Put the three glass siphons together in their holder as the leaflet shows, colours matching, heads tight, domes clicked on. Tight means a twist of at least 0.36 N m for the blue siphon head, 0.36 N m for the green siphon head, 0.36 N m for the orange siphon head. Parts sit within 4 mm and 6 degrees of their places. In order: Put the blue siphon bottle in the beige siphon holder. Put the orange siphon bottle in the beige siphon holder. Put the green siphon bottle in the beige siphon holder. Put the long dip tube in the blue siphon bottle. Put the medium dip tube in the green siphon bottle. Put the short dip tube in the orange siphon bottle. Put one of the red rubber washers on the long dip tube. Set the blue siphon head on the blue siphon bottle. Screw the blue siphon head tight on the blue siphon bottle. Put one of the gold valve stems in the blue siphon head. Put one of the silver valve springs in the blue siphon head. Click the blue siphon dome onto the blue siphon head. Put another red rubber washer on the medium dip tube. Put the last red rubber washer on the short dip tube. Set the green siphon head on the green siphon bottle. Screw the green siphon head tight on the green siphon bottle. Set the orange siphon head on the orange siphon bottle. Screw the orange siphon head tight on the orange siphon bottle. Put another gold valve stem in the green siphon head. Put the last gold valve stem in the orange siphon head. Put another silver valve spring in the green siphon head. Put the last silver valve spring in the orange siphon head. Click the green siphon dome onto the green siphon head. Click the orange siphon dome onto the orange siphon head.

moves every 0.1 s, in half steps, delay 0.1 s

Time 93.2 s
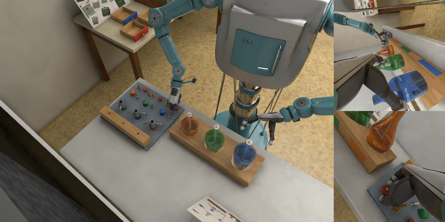C555 R487783451498600497460496408022t515521624i516572625m507543574e473683520 L577748383450558436578500438096t516519619i521387620m504387622e677678381

Ri500496500
Rt500503500i500496500
Ri500496500
Rt500503500i500496500
Rt500503500i500496500
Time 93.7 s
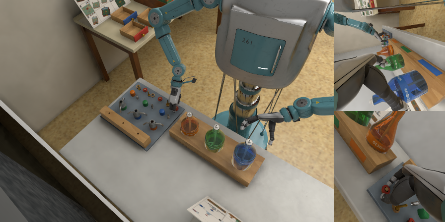C555 R487783451498600497460496408015t516525624i516567625m507543574e473683520 L577748383450558436578500438096t516519619i521387620m504387622e677678381

Ri500496500
Rt500499500i499500500
Rt500503500i500496499
Rt500507499i501493498m500500497
Rt500510498i501491497
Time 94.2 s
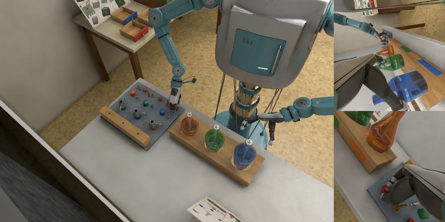C555 R487783451498600497460496408012t516527624i515564625m507543573e473683520 L577748383450558436578500438096t516519619i521387620m504387622e677678381

Rm500500497
Rt500510498i501490498m500500497
Rm500500497
Rm500500497
Rm500500497
